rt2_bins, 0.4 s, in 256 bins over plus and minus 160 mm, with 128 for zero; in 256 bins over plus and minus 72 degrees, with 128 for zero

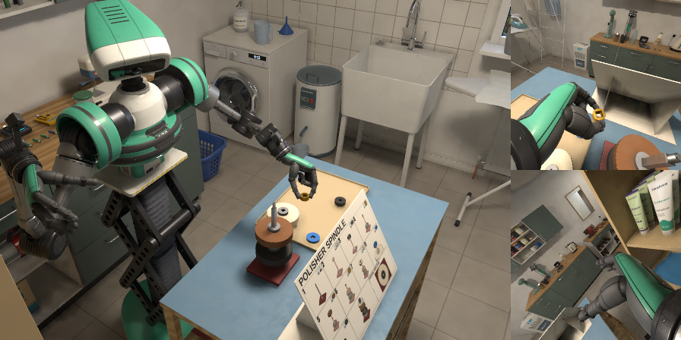R 342 -460 518, 81 49 -32, 51 -86 -3, 96, tips 15 -12 123, 21 106 124, 4 106 125, -13 107 122, -28 104 102. L 556 122 227, 40 -54 -74, -81 -59 -1, 13, tips 15 -26 124, 15 -64 125, 7 -45 63, -10 -43 56, -22 -42 51. Base. Camera 1018 -836 1076, -45 68 -58, 84 55 -2

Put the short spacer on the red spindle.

0 128 128 128 128 128 128 0 128 128 128 128 128 128 128 128 128 128 128 128 128 128 128 127 94 155 128 128 99 255 128 128 128 128 128 128 128 128 128 128 128 128 128 128 128 128 128 128
